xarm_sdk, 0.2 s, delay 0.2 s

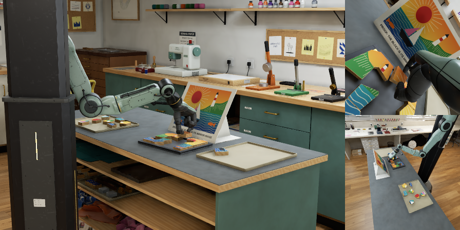R 298 -556 46, -10 -17 -98, 85 -53 0, 21, tips 23 28 129, 23 83 131, 8 54 76, -13 51 68. Base. Camera -2019 -658 599, 98 7 -20, 7 -100 0
arm.set_servo_cartesian([298.1, -555.6, 46.0, 179.9, 11.4, 58.0])
arm.set_gripper_position(155)
arm.move_thumb(22.5, 28.2, 129.0)
arm.move_index(22.6, 83.0, 130.9)
arm.move_middle(8.0, 53.7, 76.1)
arm.move_ring(-13.5, 50.9, 67.7)
base.move(0.0, 0.0, 0.0)

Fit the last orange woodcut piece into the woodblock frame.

arm.set_servo_cartesian([298.0, -555.5, 37.5, 179.5, 12.0, 58.7])
arm.set_gripper_position(45)
arm.move_thumb(22.4, 34.6, 126.6)
arm.move_index(24.1, 74.6, 128.0)
arm.move_middle(8.0, 53.7, 76.0)
arm.move_ring(-13.5, 51.9, 67.7)
